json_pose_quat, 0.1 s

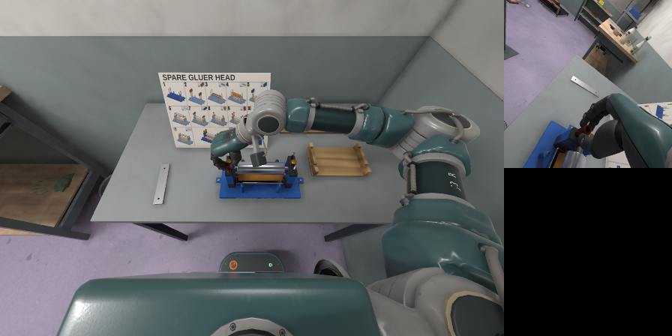R 387 71 163, 0 3 -100, 4 100 3, 8, tips 15 35 124, 24 58 125, 6 59 125, -10 43 56, -22 42 51. Base. Head 0 60. Camera 121 -3 602, 50 0 -86, 0 -100 0
{"arm": {"position": [0.387, 0.071, 0.163], "rotation": [0.002, -0.022, -1.000, -0.013], "gripper": 0.008, "thumb": [0.015, 0.035, 0.124], "index": [0.024, 0.058, 0.125], "middle": [0.006, 0.059, 0.125], "ring": [-0.010, 0.043, 0.056], "little": [-0.022, 0.042, 0.051]}, "base": [0.000, 0.000, 0.000], "head": [-0.001, 1.040]}

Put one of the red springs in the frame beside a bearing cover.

{"arm": {"position": [0.387, 0.071, 0.148], "gripper": 0.000, "thumb": [0.016, 0.042, 0.122], "index": [0.023, 0.053, 0.124], "middle": [0.006, 0.056, 0.124], "ring": [-0.010, 0.044, 0.056]}}
